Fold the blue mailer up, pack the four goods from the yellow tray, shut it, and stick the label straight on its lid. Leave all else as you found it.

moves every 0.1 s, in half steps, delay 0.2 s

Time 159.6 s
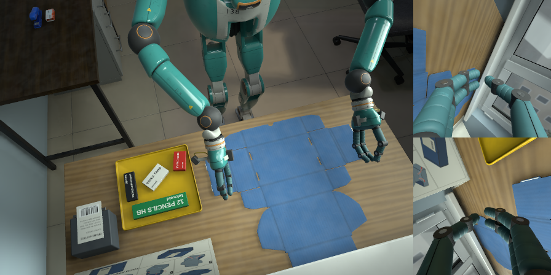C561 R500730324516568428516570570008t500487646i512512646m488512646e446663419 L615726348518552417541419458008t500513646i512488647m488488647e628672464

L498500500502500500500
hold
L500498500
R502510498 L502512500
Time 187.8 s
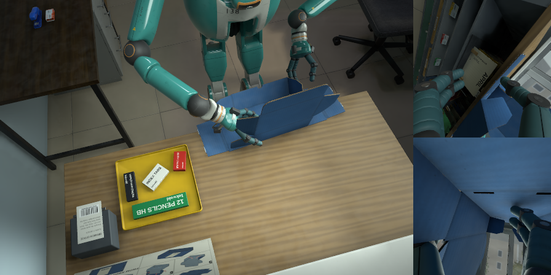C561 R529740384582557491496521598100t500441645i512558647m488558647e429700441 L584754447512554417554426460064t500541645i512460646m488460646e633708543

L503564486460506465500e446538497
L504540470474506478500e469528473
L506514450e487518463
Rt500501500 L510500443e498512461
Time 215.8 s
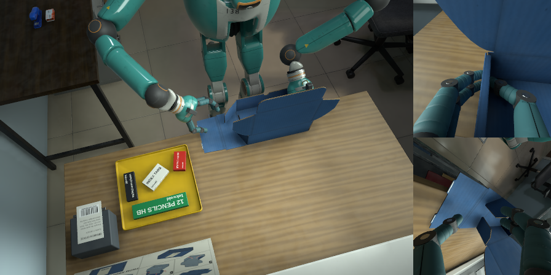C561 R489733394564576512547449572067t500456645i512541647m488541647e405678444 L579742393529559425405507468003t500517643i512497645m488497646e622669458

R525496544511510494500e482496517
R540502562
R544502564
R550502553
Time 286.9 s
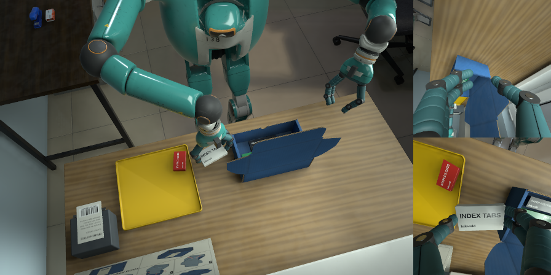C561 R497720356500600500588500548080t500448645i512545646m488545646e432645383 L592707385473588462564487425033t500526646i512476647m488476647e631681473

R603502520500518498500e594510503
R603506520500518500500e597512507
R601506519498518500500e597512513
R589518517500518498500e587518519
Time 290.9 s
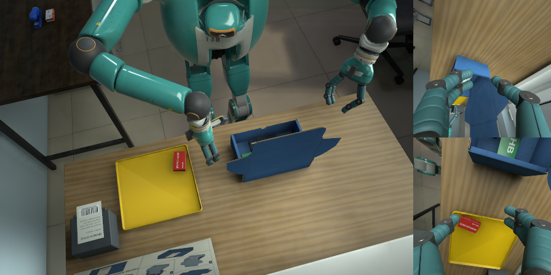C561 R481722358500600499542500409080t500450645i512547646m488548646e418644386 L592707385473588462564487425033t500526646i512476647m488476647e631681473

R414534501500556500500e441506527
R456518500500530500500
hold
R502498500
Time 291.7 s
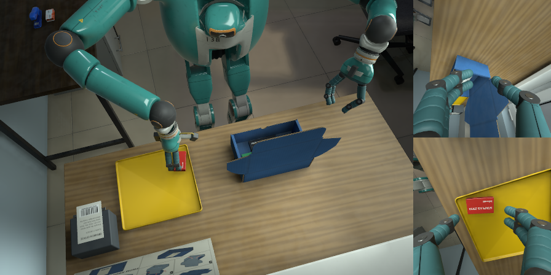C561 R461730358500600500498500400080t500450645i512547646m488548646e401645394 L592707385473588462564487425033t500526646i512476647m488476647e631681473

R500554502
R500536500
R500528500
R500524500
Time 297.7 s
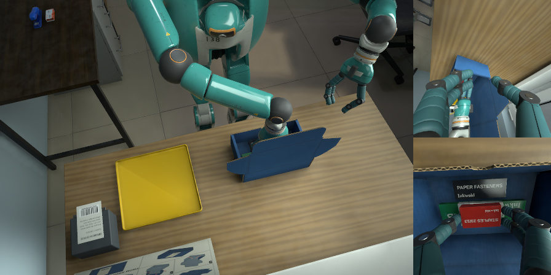C561 R538738363500600499598500521074t500452645i512543647m488544647e471660389 L592707385473588462564487425033t500526646i512476647m488476647e631681473

E519498
E549496
E580494
E598492
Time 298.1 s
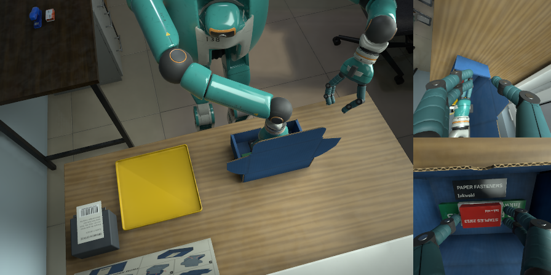C561 R538738363500600499598500521077t500452645i512546647m488546647e471660389 L592707385473588462564487425033t500526646i512476647m488476647e631681473

E596492
E572494
hold
hold
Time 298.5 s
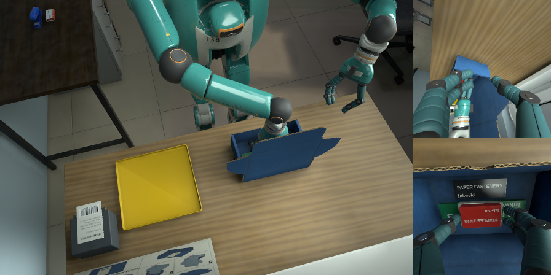C561 R538738363500600499598500521077t500452645i512546647m488546647e471660389 L592707385473588462564487425033t500526646i512476647m488476647e631681473

hold
hold
hold
hold
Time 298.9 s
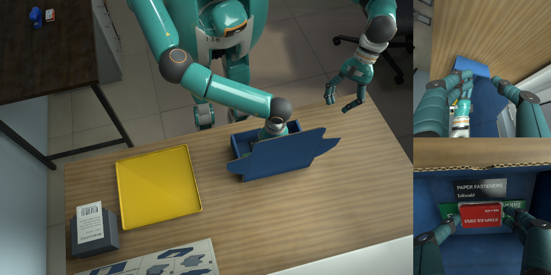C561 R538738363500600499598500521077t500452645i512546647m488546647e471660389 L592707385473588462564487425033t500526646i512476647m488476647e631681473

hold
R500480500t500496500i500505500m500504500e502482496 L501486469499506511500t500498499i500502499m500502499
R500460500e498470495 L500474435497510519500t500493498i500506498m500506498
R501454498t500497500i500504500m500504500e495470493 L500476419496512521500t500497499i500502499m500502499
R497454501500496500500t500507500i500495500m500495500 L498486418497512523500t500493498i500505499m500505499
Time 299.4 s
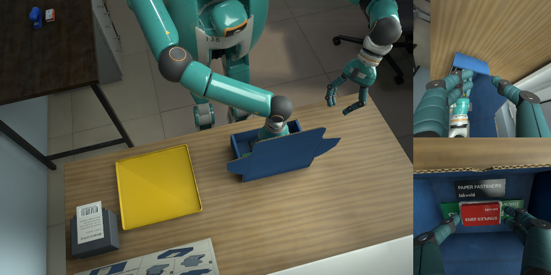C561 R538735363500600499598500521081t500450645i512548647m488548647e471658389 L592705380468587462563490423031t500525645i512477646m488477646e630681471

R489436499495482493500t500514500i500488500m500488500 L500492419497512523500t500502501i500498501m500498501
R479418496486466484500 L499492423496510521500t500498500i500502500m500502500
R448436491482458479500i500488500m500488500 L497496453496506512500t500504502i500498501m500498501
R422458484482456479500t500507500i500488500m500488500 Lt500502501
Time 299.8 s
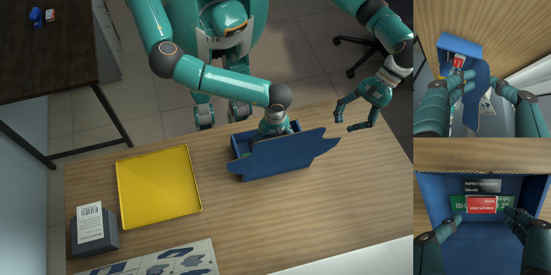C561 R537722363505600496595497530069t500457645i512543647m488543647e466651386 L591701363450579464556499417024t500520644i512480646m488480646e624682455

R412468483482458482500t500511500i500488500m500488500e366478493 L500500500
R412470483482458482500t500511500i500488500m500488500e366480507
R410472482482456482500t500511500i500495500m500494500e366490518
R409470480482456479500t500505500i500495500m500494500e369496531 Lm500499500
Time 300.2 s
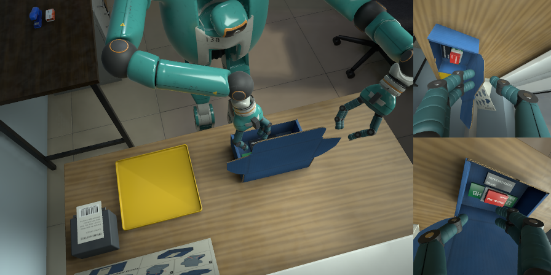C561 R521712359523596486579490560045t500468646i512530647m488530647e439644383 L590701359446576464555499416027t500522645i512479646m488479646e621681450

R409470480482458479500t500501500i500499500m500499500e375498541
R413470477482458479500t500506498i500493498m500494498e390500547 L500500500
R429476463482458482500t500502500i500497500m500498500
R451474443481458481500t500506499i500495499m500495499
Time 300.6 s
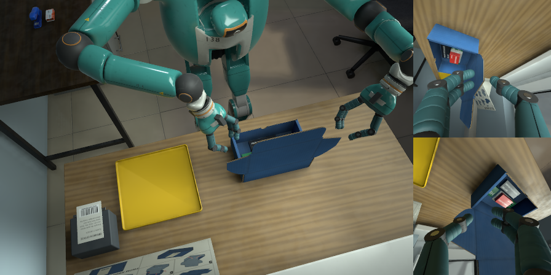C561 R501705355542589483554490584033t500475645i512525647m488524647e410642389 L590701359447576464555499417027t500523645i512479646m488478646e621681450

R490484427481456481500t500510497i500493498m500492498
R522492423481460481500t500499500i500501500m500501500
R525498452488474489500t500496501m500503501
R509500482
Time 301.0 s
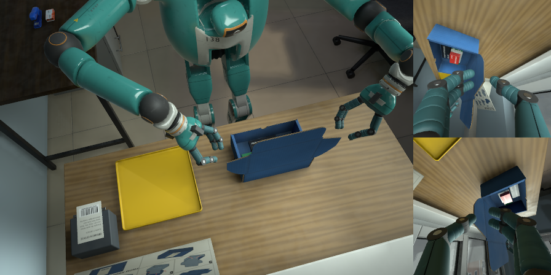C561 R496701340562578489520498598017t500483643i512518645m488517645e402649393 L591701359447577464555499417027t500523645i512479646m488478646e621681450

R501498498i500502501
hold
hold
hold
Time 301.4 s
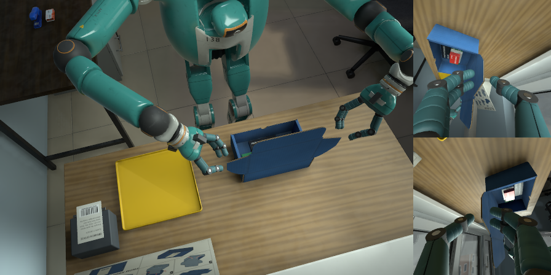C561 R497700338563577490515500599028t500477645i512522646m488521647e404651392 L591701359447577464555499417027t500523645i512479646m488478646e621681450

R514518498498500499500 L487518491
R529536497 L474536484
R536546496498500499500e527518487 L470546480500502500500
R531538496t500503500i500496500m500496500 L474540480498502499500t500496500i500504500m500504500
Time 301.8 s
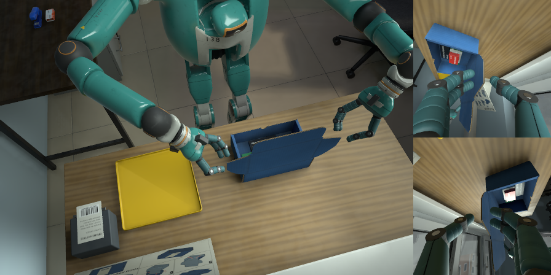C561 R500704338564577490515501599028t500477645i512522647m488521647e406653391 L588705357446577464555499417027t500523645i512479646m488478646e619683449

R521524499t500504500i500495500m500495500 L481524488t500495500m500505500
Rt500504500i500495500m500495500 Li500505500
Rt500504500i500495500m500495500 Lt500495500i500505500m500505500
Rt500504500i500495500m500495500 Lt500495500i500505500m500505500
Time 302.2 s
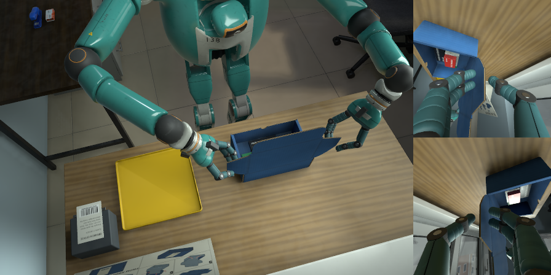C561 R505710337564576489515501599022t500480645i512519647m488518647e409655390 L584711354446576464554499416021t500519645i512482646m488481646e617686447

Rt500504500i500495500m500495500 Li500505500m500505500
Rt500504500i500495500m500495500 Lt500495500i500505500m500505500
Rt500504500i500495500m500495500 Lt500495500i500505500m500505500
Rt500504501i500495500m500499500 Li500505500m500505500
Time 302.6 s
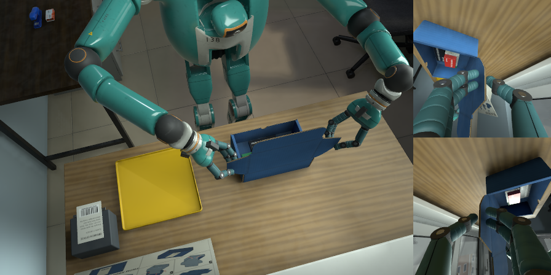C561 R505710337564576489516501599011t500485645i512513647m488513647e409655390 L584711354446576464554499416009t500513645i512488646m488487647e617686447

Rt500504501i500495500m500501500 Li500505500m500505500
Rt500505500i500495500 Lt500501500i500505500m500500499
Rt500506500i500495500 Lt500495498i500503499m500504498
Rt500505497i500496498m500494498 Lt500484492i500509495m500512494
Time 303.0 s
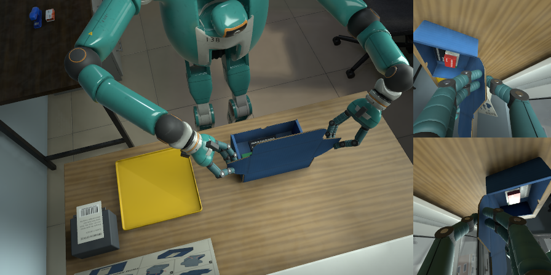C561 R505710338564576489516501599004t500489646i512508647m488512647e409655390 L584711354446576464554499416003t500511646i512492647m488490647e617686447

Rt500515492i500489494m500486494 Lt500475486i500516491m500520491
Rt500523485i500481489m500479490 Lt500474484i500518489m500523489
Rt500526484i500479488m500479490 Lt500476485i500518490
R499498502500502500500 L501498503500498500500
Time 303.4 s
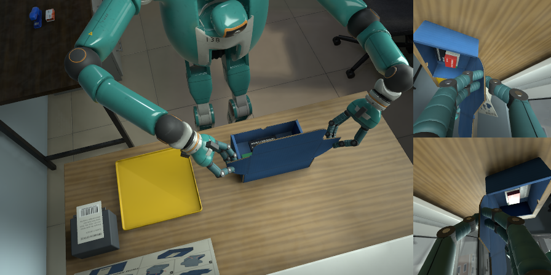C561 R505710338564576489516501599000t500492645i512506646m488510646e409655390 L584711354446576464554499416000t500508644i512495645m488491646e617686447

R497500514500508500500 L496500516500492500500m500521490
R496500529500516500500t500524485 L491500529500484500500
R499500536500524500500 L487500534499478502500
R503500533500530500500 L483500529499474502500
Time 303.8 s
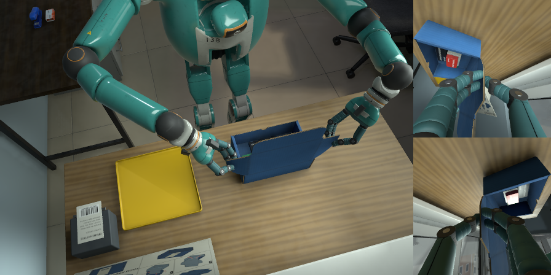C561 R505710339563576486520501598000t500493644i512506646m488509646e408655390 L583711356448576462557499418000t500508644i512495645m488491646e618687449

R509500530500536500500e491494504 L480500521502464501500
R516500526501542498500e498524504 L478500516501456503500
R518502525501550498500e509550500 L474502516499448502500
R522502527499556497500i500479488m500483492e525558495 L468502517499442502500
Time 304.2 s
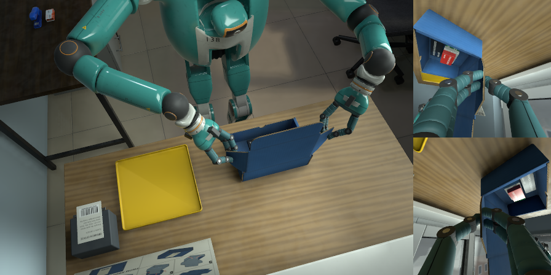C561 R505710346557577471544502590000t500493644i512506646m488508645e404651392 L580711362459577451575498434000t500508644i512495645m488492646e621691458

R526502527497562496500 L465502516498436504500e471542503
R530502525496566495500 L462504512495434504500e455548488
R531504523494566495500 L462506507494434503500e444548473
R530504520493562496500 L461506505494436503500e434546463
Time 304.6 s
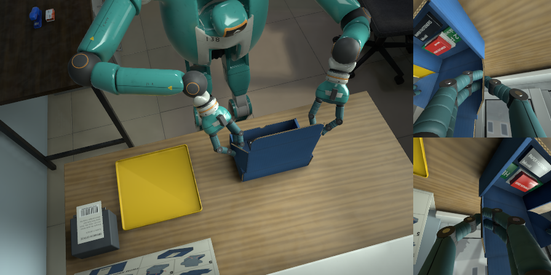C561 R508710350541575448578502563000t500493644i512506646m488507646e409661391 L575711365484575436597498474000t500508644i512495645m488492646e618697462

R530506520491560495500 L462508503492438503500
R527508518488554494500 L467510503486444502500
R519514519482542491500 L474516507481458501500
R511518522475526492500 L482520513476474499500
